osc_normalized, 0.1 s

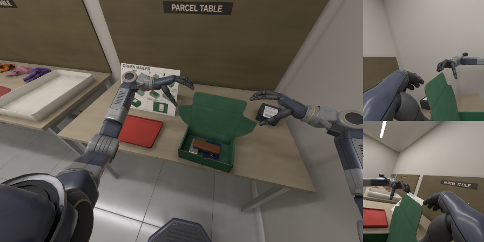R 543 -209 1110, 12 77 -63, 50 50 71, 92, tips 15 -7 124, 21 100 125, 4 100 125, -13 100 121, -28 99 105. L 588 98 1110, -11 -77 -63, -34 62 -71, 91, tips 15 7 125, 21 -100 125, 4 -100 125, -13 -100 122, -28 -99 105. Base. Head 11 46. Camera 114 14 1450, 68 13 -72, 19 -98 0

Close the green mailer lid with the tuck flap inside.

[0.035, 0.054, -0.036, 0.006, -0.002, 0.005, -0.91, 0.000, 0.000, 0.000, 0.000, 0.000, 0.000, 0.000, 0.000, 0.000, 0.000, 0.000, 0.000, 0.000, 0.000, 0.000, 0.020, -0.060, -0.035, -0.004, 0.002, -0.006, -0.90, 0.000, 0.000, 0.000, 0.000, 0.000, 0.000, 0.000, 0.000, 0.000, 0.000, 0.000, 0.000, 0.000, 0.000, 0.000, 0.000, 0.000, 0.000, 0.000, 0.000]
